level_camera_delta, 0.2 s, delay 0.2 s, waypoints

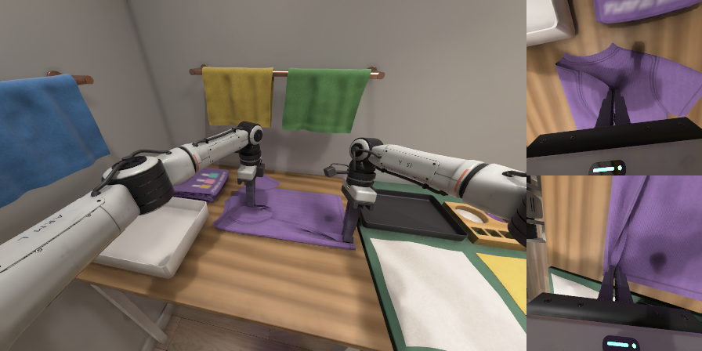R 251 453 331, -6 94 -32, 18 33 93, 5. L -44 452 474, -2 100 -6, 20 6 98, 5. Base. Head 10 35. Camera 1257, 0 57 82, 100 0 0

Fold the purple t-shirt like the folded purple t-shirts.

R500503495528500494502 L499505499505499498502 B500500500 E501500
